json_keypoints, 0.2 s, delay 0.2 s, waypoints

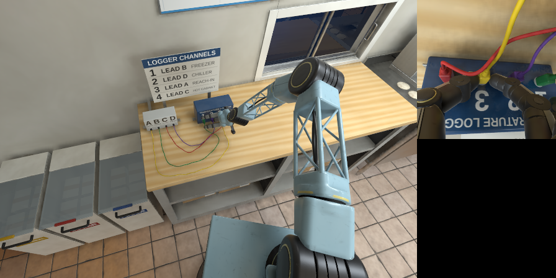R 878 289 54, 56 40 -73, -55 83 4, 13, tips 0 -22 175, 30 109 168, 0 14 177, -30 110 168. Camera 12 216 1041, 57 10 -82, 17 -99 0
{"arm": {"points": [811.8, 240.3, 141.5, 887.5, 275.1, 53.5, 869.4, 302.6, 55.0], "thumb": [0.0, -22.3, 174.9], "index": [30.3, 109.3, 168.1], "middle": [0.0, 13.9, 177.2], "ring": [-30.3, 110.5, 167.7]}}

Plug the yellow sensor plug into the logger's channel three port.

{"arm": {"points": [810.0, 241.8, 141.4, 892.1, 267.1, 53.3, 862.9, 312.3, 55.6], "thumb": [0.0, -29.5, 175.9], "index": [30.3, 125.5, 156.4], "middle": [0.0, 26.8, 178.1], "ring": [-30.3, 123.9, 157.3]}}
